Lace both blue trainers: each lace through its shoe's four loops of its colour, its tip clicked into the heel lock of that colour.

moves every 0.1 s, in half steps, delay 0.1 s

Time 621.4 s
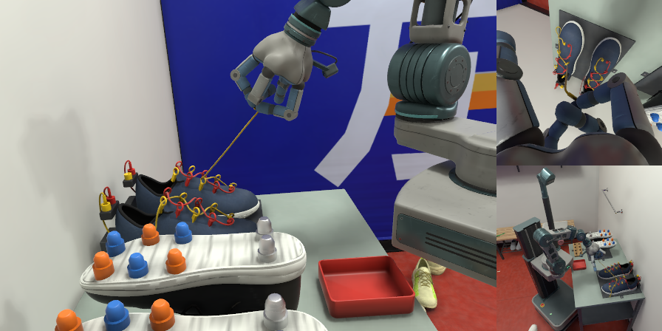C520 R501537428448584517460494409081t500377638i508500629m500476598r492500630e594462444

R570432475495490479500
R563454482495492479500
R547504496497496479500
R533552512499500478500
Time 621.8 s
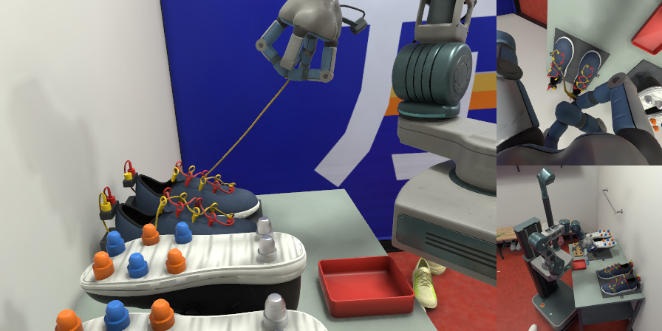C520 R515525423459590511465495406081t500377638i508500629m500476598r492500630e600464451

R523590525499502478500
R518610531499504478500
R518618533499506478500
R518620533499506478500
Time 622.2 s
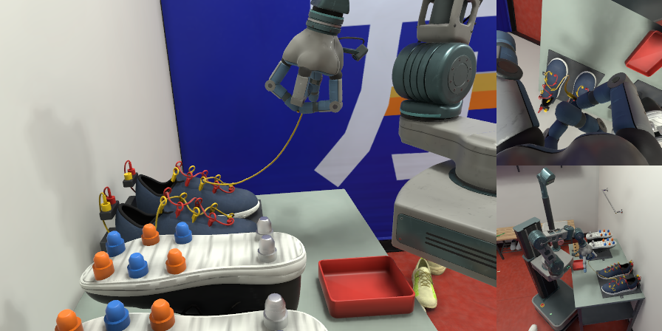C520 R520545429474596512463501407081t500377638i508500629m500476598r492500630e601463447

R516620532499506480500
R516618534499506480500
R516618534499506480500
R516618532499506480500e395520486
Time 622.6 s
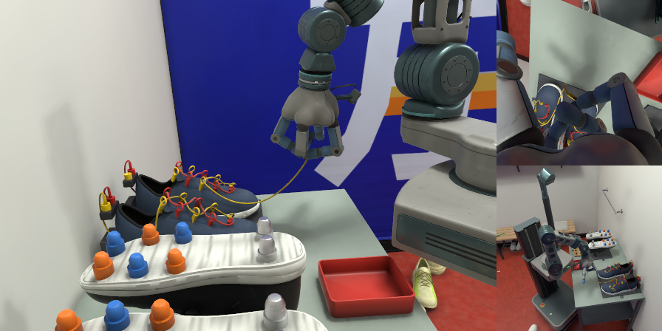C520 R524571436491599512459507409081t500377638i508500629m500476598r492500630e588461440

R512612530498506482500e394534494
R513606526498506486500e399544499
R503590510499504492500
R500574500501502496500
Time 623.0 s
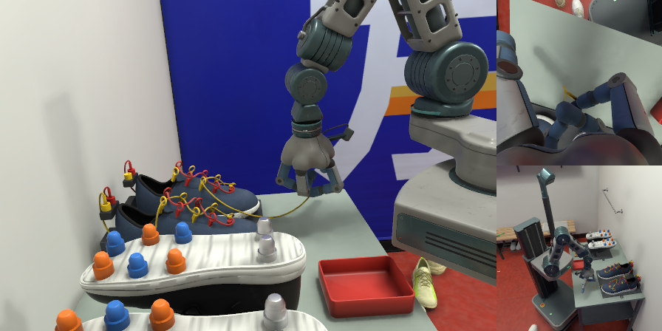C520 R527595442505599511456512411081t500377638i508500629m500476598r492500630e565468437

R497558494
R495550491500500500500
R497536492
R497522494
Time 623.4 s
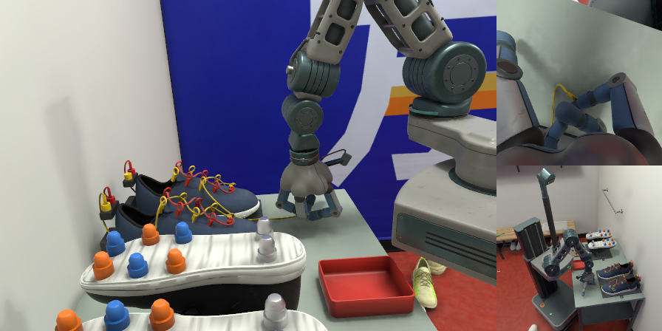C520 R527607440506599511456512411081t500377638i508500629m500476598r492500630e551475435

R498510498
hold
hold
hold
R500500500i509500507r499500500
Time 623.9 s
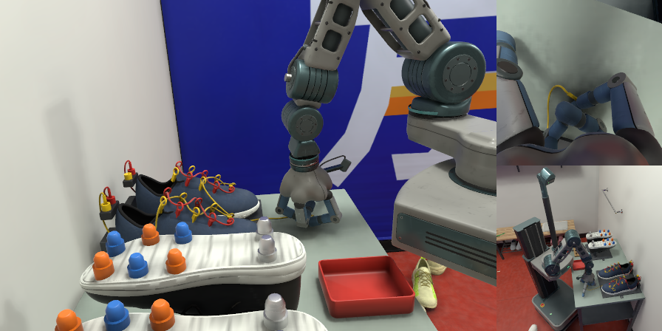C520 R526609440506599511456512411081t500377638i508500629m500476598r492500630e549477435

Ri506500500r500500501
Ri510500508r499500500
Ri511500507r500500501
Ri511500507
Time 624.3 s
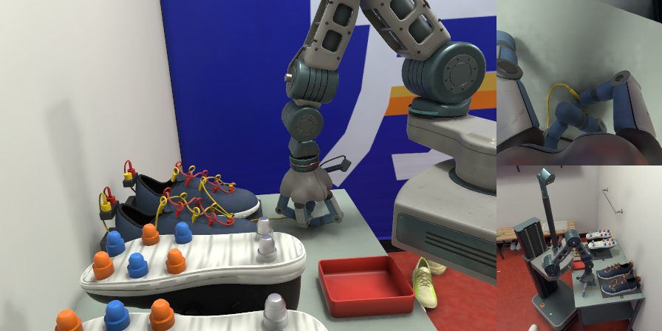C520 R526609440506599511456512411081t500377638i514500632m500476598r492500630e549477435

Ri511500507
Ri511500506
Ri511500506r500500499
Ri511500506
Ri511500506
